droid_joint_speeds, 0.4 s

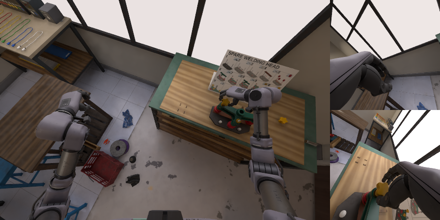R joints 18 29 95 54 -83 -38, 533 -364 185, 0 1 -100, 71 70 0, 42, tips 16 17 124, 23 74 126, 5 76 125, -12 43 57, -28 39 51. L joints -7 34 134 6 -71 34, 469 380 312, 34 7 -94, -92 -19 -34, 27, tips 15 -26 125, 22 -68 126, 5 -67 125, -11 -40 66, -27 -38 59. Torso joints 606. Base. Head 0 69. Camera 216 0 853, 36 0 -93, 0 -100 0

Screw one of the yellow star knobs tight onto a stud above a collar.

[0.02, -0.22, 0.09, -0.22, -0.09, 0.06, 0.42, -0.003, -0.006, 0.000, 0.001, 0.005, 0.000, 0.000, 0.004, 0.000, 0.000, -0.003, 0.015, 0.001, -0.002, 0.012, 0.00, 0.00, 0.00, 0.00, 0.00, 0.00, 0.71, 0.000, 0.000, 0.000, 0.000, 0.000, 0.000, 0.000, 0.000, 0.000, 0.000, 0.000, 0.000, 0.000, 0.000, 0.000, 0.000, 0.000, 0.000, 0.000, 0.00, 0.00]
